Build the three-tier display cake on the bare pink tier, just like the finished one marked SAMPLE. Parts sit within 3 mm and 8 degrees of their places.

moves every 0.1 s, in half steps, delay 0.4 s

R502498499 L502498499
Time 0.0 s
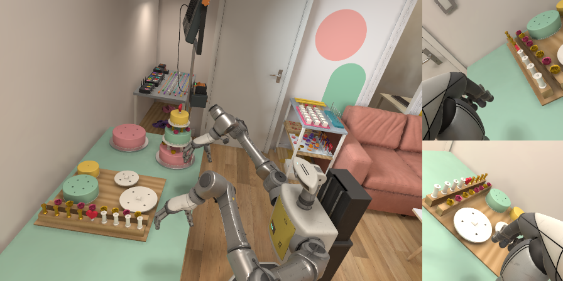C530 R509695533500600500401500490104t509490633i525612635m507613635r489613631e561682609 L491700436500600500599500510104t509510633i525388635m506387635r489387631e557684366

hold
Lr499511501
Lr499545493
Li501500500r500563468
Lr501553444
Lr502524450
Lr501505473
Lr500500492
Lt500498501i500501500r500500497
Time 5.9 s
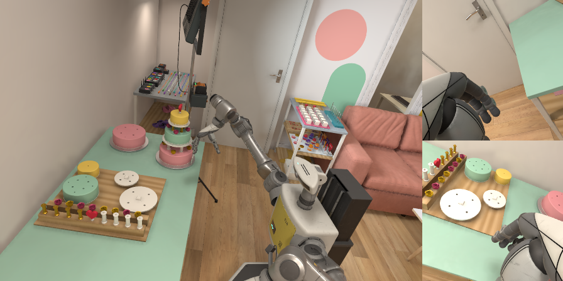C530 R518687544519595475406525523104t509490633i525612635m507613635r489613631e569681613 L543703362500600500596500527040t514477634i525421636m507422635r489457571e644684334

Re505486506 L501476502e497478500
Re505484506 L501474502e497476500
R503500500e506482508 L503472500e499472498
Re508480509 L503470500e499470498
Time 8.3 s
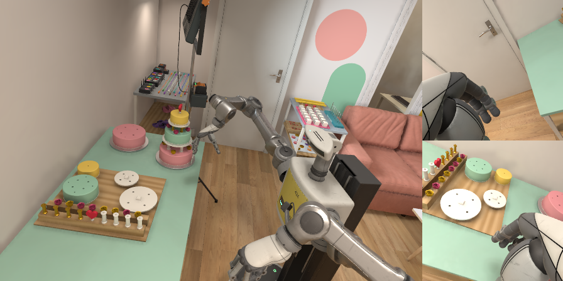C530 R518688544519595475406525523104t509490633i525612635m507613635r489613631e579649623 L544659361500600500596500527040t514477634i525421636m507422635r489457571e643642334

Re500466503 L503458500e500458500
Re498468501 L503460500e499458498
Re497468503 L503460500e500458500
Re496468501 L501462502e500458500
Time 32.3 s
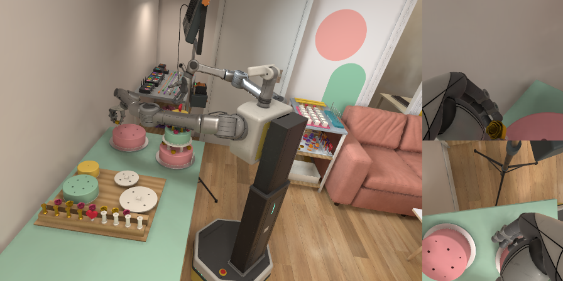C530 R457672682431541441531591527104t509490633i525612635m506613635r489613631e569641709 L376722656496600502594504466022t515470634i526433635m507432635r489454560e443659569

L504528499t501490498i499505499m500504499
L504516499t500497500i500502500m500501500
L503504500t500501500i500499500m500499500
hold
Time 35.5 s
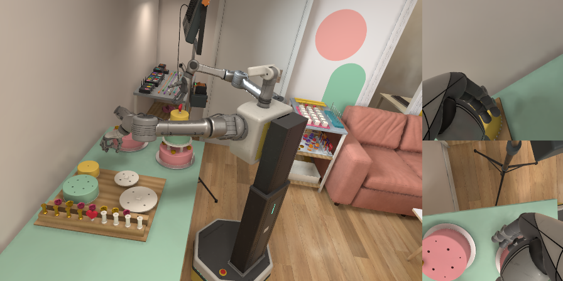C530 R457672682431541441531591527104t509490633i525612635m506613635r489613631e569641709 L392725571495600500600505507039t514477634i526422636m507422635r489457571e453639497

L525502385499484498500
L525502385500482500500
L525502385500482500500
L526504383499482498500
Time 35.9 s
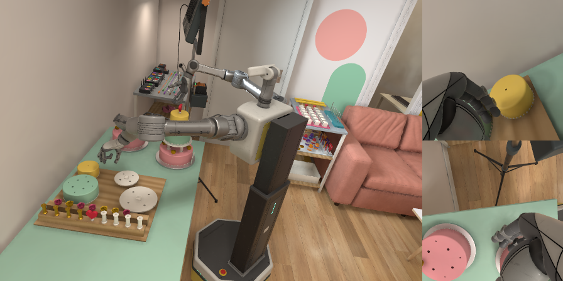C530 R457672682431541441531591527104t509490633i525612635m506613635r489613631e569641709 L396726547495600500598505520039t514477634i526422636m507422635r489457571e463630486

L525502385499484498500
L524502383500484500500
L525502385498484501500
L525504387498482501500
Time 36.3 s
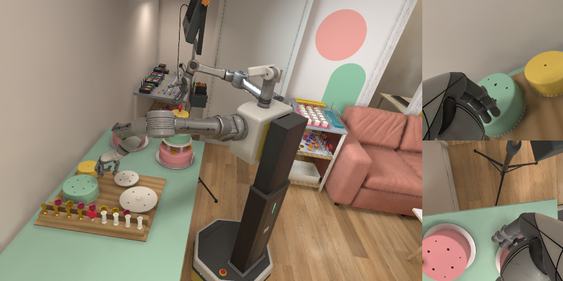C530 R457672682431541441531591527104t509490633i525612635m506613635r489613631e569641709 L401727523496600499595504532039t514477634i526422636m507422635r489457571e472620479

L522506394500484500500
L519514418500488500500
L514518447499492498500
L508514475
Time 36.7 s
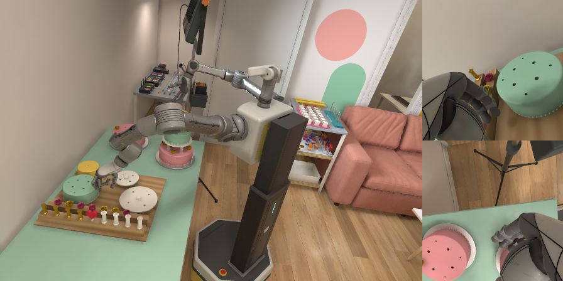C530 R457672682431541441531591527104t509490633i525612635m506613635r489613631e569641709 L406728499496600498590505542039t514477634i526422636m507422635r489457571e479613477

hold
hold
hold
hold
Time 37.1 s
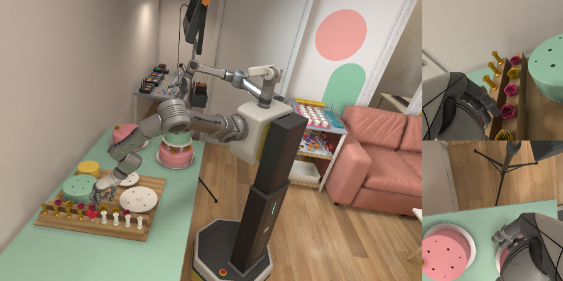C530 R457672682431541441531591527104t509490633i525612635m506613635r489613631e569641709 L409731484497600498587504549039t514477634i526422636m507422635r489457571e480612477

L502510499
L500524497
L503530497
L503528497
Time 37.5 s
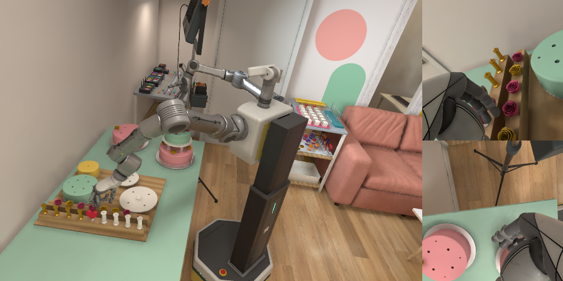C530 R457672682431541441531591527104t509490633i525612635m506613635r489613631e569641709 L409731484497600498587504549039t514477634i526422636m507422635r489457571e480612477

L503524500
L503520500
L504512502
L503504500
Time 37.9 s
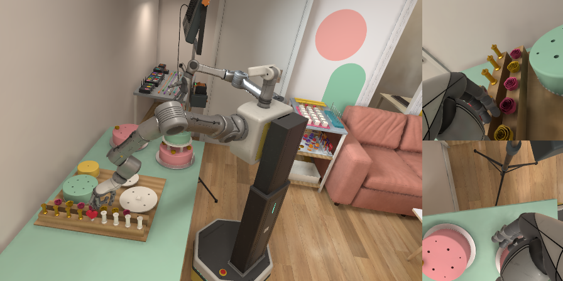C530 R457673682431541441531591527104t509490633i525612635m506613635r489613631e569641709 L409737484497600498587504549039t514477634i526422636m507422635r489457571e477615477

hold
Lt500498500i500502500m500502500
Lt501495500i500506500m500505500
Lt501495500m500505500
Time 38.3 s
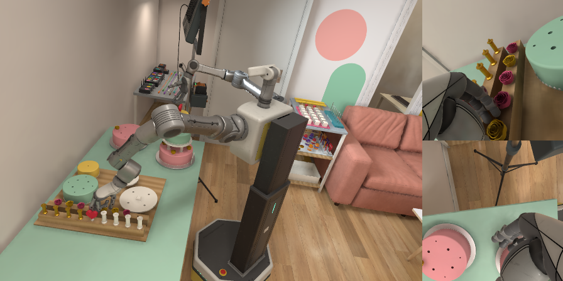C530 R457672682431541441531591527104t509490633i525612635m506613635r489613631e569641709 L409740484497600498587504549039t514477634i526422636m507422635r489457571e475618477

Lt501495500i500506500m500505500
Lt501496500i500506500m500505500
Lt501496500i500506500m500505500
Lt500501500i500506500m500501500
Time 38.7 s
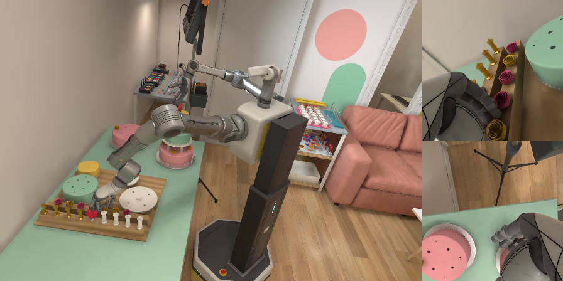C530 R457672682431541441531591527104t509490633i525612635m506613635r489613631e569641709 L409741484497600498587504549030t515473634i526427636m507426635r489457571e475618477

Lt500496499i499502499m500501499
Lt501490497i499503498m500503498r500499497
Lt501489497m500504498r500500497
L504494499t501491498r500500497
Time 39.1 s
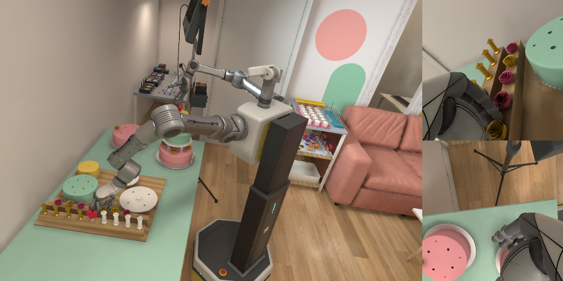C530 R457672682431541441531591527104t509490633i525612635m506613635r489613631e569641709 L409740484497600498587504549024t515471635i526432636m507430636r489457571e475618477

L503474500t500492498i499505499r500500497
L503452503t500492499r500500497
L502430512t500491498m499505499r500500497e531466490
L502422524500504500500t501491498r500499497
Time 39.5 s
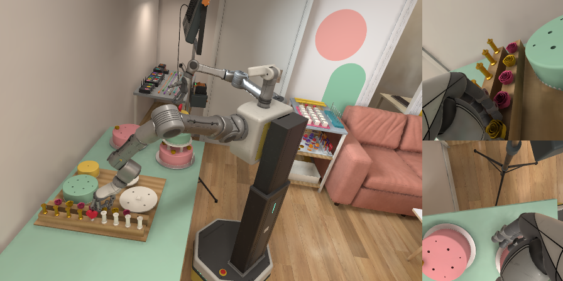C530 R457672682431541441531591527104t509490633i525612635m506613635r489613631e569641709 L409740484497600498587504549023t515469634i526431635m507430635r489457568e475618477

L497434559501512502500t501490498r500499497
L495458592500518500500t501488497i499506498m500505498r500499497
L491478613500520500500t501487497m500506498r500499497
L490488618500522500500t501488497
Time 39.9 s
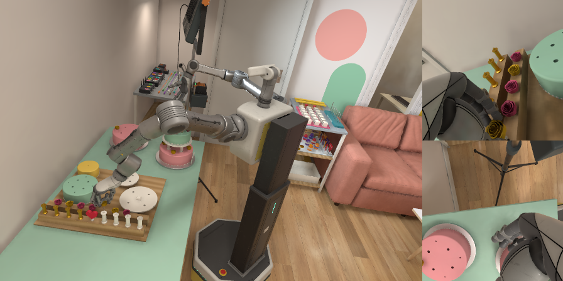C530 R457672682431541441531591527104t509490633i525612635m506613635r489613631e569641709 L409728486496600498587504549023t515470634i526432635m506431635r489456565e481610476

L492492617500522500500t501488497r500499499
L492492617502522499500t500488497r500499499
L492492617503522500500t500488497
L492492617501522502500t500488497
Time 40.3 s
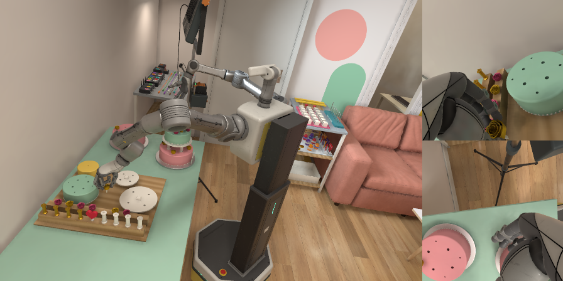C530 R457673682431541441531591527104t509490633i525612635m506613635r489613631e569641709 L406722507496600498593505536022t515469634i526432635m506431635r489455561e480612477

L492492617501522502500t500488497
L492494617500522500500t500488497
L491492616500522500500t500488497
L492492617501522502500t500488497
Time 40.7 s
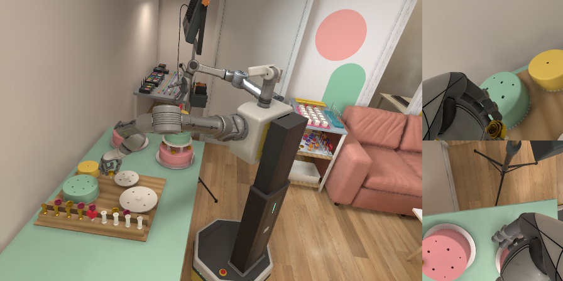C530 R457672682431541441531591527104t509490633i525612635m506613635r489613631e569641709 L404721531496600499598504521022t515469634i526432635m506431635r489454560e472619480

L492492617501520502500t500488497
L494492616501520502500t500488497e450546556
L492490617500522500500t500488497
L492490617500522500500t500488497
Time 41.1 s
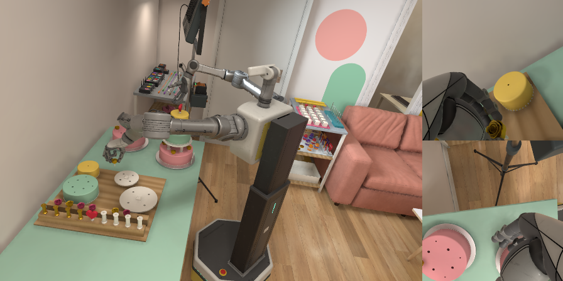C530 R457672682431541441531591527104t509490633i525612635m506613635r489613631e569641709 L402720556496600499600504506022t515469634i526432635m506431635r489454560e462630486

L491492616501522502500t500488497
L492492614501522502500t500488497
L494492616501522502500t500488497
L492490617501522502500t499488497
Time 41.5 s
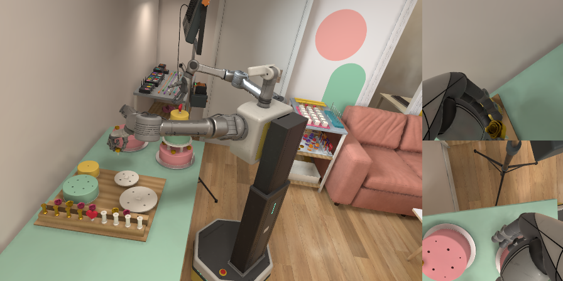C530 R457672682431541441531591527104t509490633i525612635m506613635r489613631e569641709 L399719580496600500600504491022t515469634i526432635m506431635r489454560e452639499

L491492616501522502500t499488497
L491492616501522502500t499488497
L492496614501520502500t499487497
L493500606503518500500t499487497
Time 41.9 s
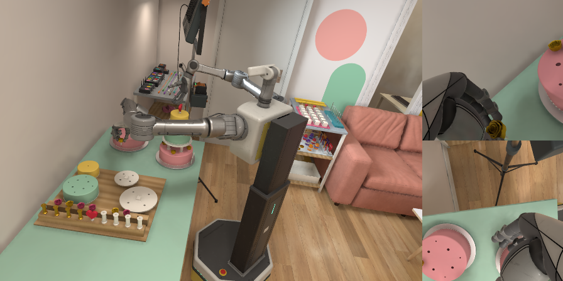C530 R457672682431541441531591527104t509490633i525612635m506613635r489613631e569641709 L397718604496600500597504475022t515469634i526432635m506431635r489454560e445647514

L496514578503514500500t499487497
L498526545501510502500t499488497
L501520517t499488497
Lt499488497
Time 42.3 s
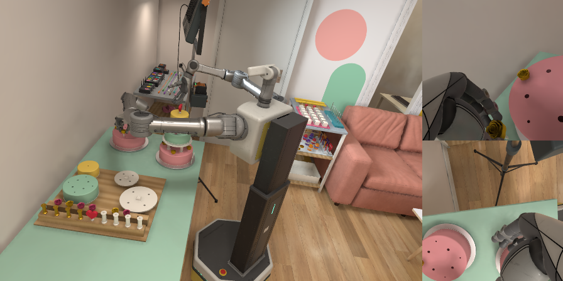C530 R457673682431541441531591527104t509490633i525612635m506613635r489613631e569641709 L395717628497600501592503461022t515469634i526432635m506431635r489454560e440652533

Lt499488497
Lt499488497
Lt499488497
Lt499488497
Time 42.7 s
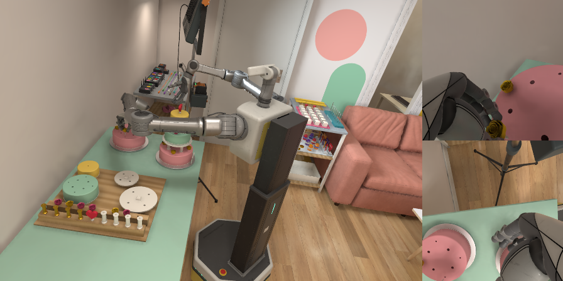C530 R457672682431541441531591527104t509490633i525612635m506613635r489613631e569641709 L394721634497600501590504457022t515469634i526432635m506431635r489454560e440655538

L502504499t499488497
L502512499t499488497
L503522497t498488497
L503530497t498488497
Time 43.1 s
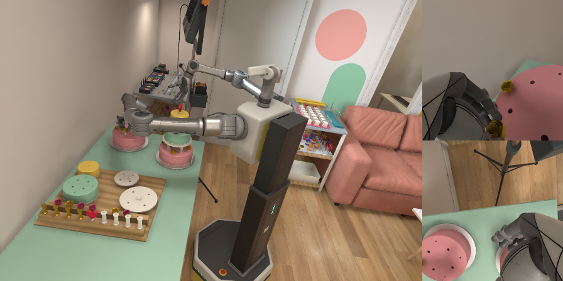C530 R457672682431541441531591527104t509490633i525612635m506613635r489613631e569641709 L394721634496600502590504457022t515469634i526432635m506431635r489454560e440655538

L502532499t498488497
L501532502t498488497
L504522502t499494499i500503500m500503499
L503510500t500499500i500499500m500499500
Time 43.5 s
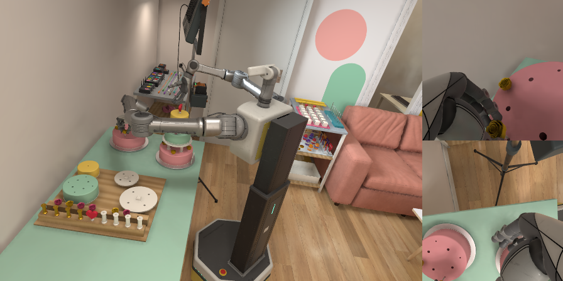C530 R457672682431541441531591527104t509490633i525612635m506613635r489613631e569641709 L394726633496600501590504457022t515469634i526432635m506431635r489454560e440658538

Lt500501500
Lm500499500
Lt500501500i500499500m500499500
Li500498500m500499500
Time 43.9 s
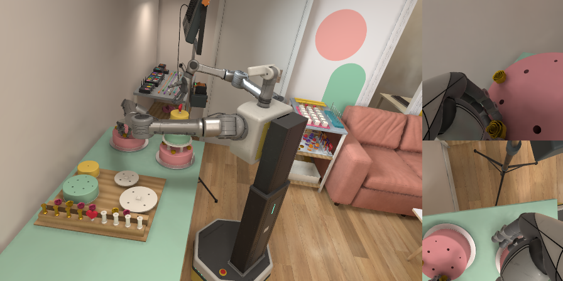C530 R457672682431541441531591527104t509490633i525612635m506613635r489613631e569641709 L394731634496600502590504457023t515470635i526431636m506430635r489454560e440660539

Lt499504500i500495500m500495500r500500501
L504498499t499505499i500495500m500495500r500502505
Lt499503500i500496500r500503507
Lr500503507
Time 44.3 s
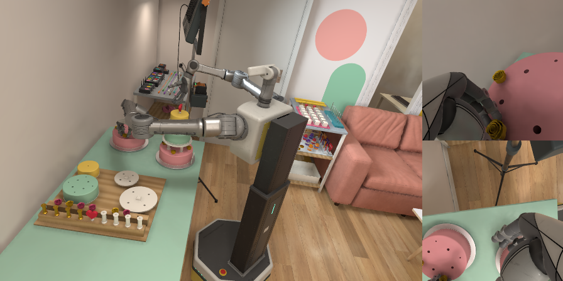C530 R457672682431541441531591527104t509490633i525612635m506613635r489613631e569641709 L394731634496600502590504458027t515472635i526430635m506429635r489454560e440660539

L503484497t500499500r500501506
L503462495
L507450474501494502500t500501500i500498500m500498500r500499503
L513452440500488500500
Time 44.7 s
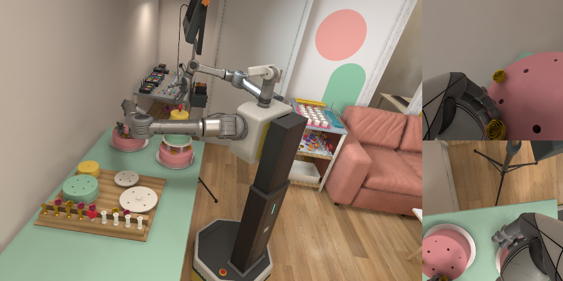C530 R457672682431541441531591527104t509490633i525612635m506613635r489613631e569641709 L394731634496600502590504458036t514476634i526425635m506424636r489457567e440660539

L519466410500484500500r500500501
L522484394500482500500
L523500389499480498500
L523504389499480498500
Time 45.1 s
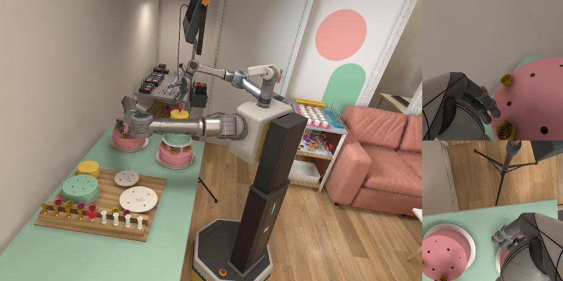C530 R457673682431541441531591527104t509490633i525612635m506613635r489613631e569641709 L395723628496600502592505461037t514476634i526423635m507422636r489456571e441655533

L523504389499478498500
L523504389499478498500
L523504389499480498500
L525504387499480498500
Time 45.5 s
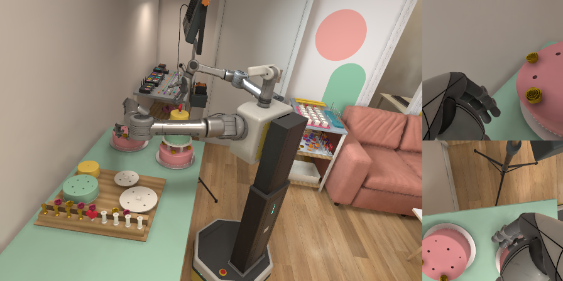C530 R457672682431541441531591527104t509490633i525612635m506613635r489613631e569641709 L399722606495600502596505474038t514476634i526422635m507422636r489457571e444649515

L523504389499480498500
L523504389499480498500
L523504389499480498500
L523504389500478500500
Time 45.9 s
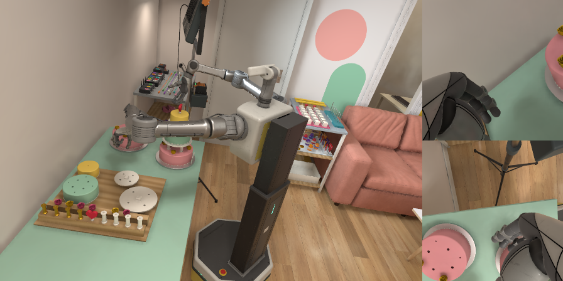C530 R457672682431541441531591527104t509490633i525612635m506613635r489613631e569641709 L403723583495600501599505488038t514476634i526422635m507422636r489457571e451642500

L523504389498478501500
L523504389497480500500
L523504389499480498500
L523504389499480498500
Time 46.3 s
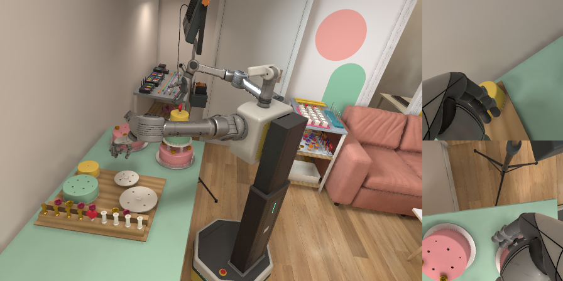C530 R457672682431541441531591527104t509490633i525612635m506613635r489613631e569641709 L407724560495600501600504503038t514476634i526422635m507422636r489457571e460632488

L524504390500480500500
L521502390500480500500
L521502390500480500500
L523504391499480498500
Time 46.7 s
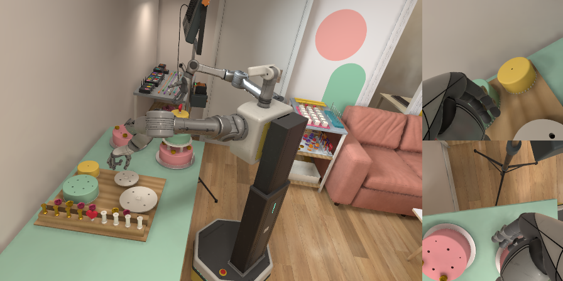C530 R457672682431541441531591527104t509490633i525612635m506613635r489613631e569641709 L412726537496600500598504517038t514476634i526422635m507422636r489457571e470621480

L524504390497478500500e531474488
L523504389497478500500
L523504391500480500500
L522506394500482500500
